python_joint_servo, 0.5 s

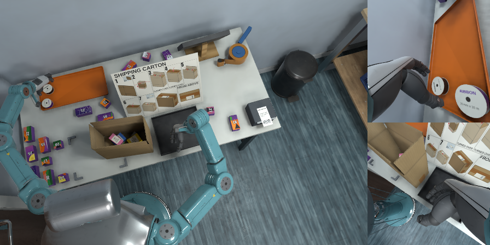R joints 78 34 -44 89 94 -113 30, 457 -170 982, -72 4 -69, 60 54 -59, 53, tips 15 13 124, 21 81 125, 4 81 125. L joints 103 64 -113 53 111 -33 -39, 611 605 856, 7 30 -95, -96 26 1, 79, tips 16 1 125, 21 -94 125, 4 -94 125. Torso joints 232. Base. Camera 200 -288 2226, 28 8 -96, 26 -97 -1
right.servo_j([1.355, 0.588, -0.773, 1.561, 1.632, -1.971, 0.527])
right.gripper.move(0.053)
right.move_thumb(0.015, 0.013, 0.124)
right.move_index(0.021, 0.081, 0.125)
right.move_middle(0.004, 0.081, 0.125)
left.servo_j([1.792, 1.119, -1.976, 0.931, 1.936, -0.581, -0.677])
left.gripper.move(0.079)
left.move_thumb(0.016, 0.001, 0.125)
left.move_index(0.021, -0.094, 0.125)
left.move_middle(0.004, -0.094, 0.125)
torso.move(0.232)
base.move(0.000, 0.000, 0.000)

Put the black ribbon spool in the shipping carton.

left.servo_j([1.781, 1.118, -1.978, 0.929, 1.930, -0.562, -0.663])
left.gripper.move(0.075)
left.move_thumb(0.015, -0.004, 0.125)
left.move_index(0.021, -0.090, 0.125)
left.move_middle(0.004, -0.092, 0.125)
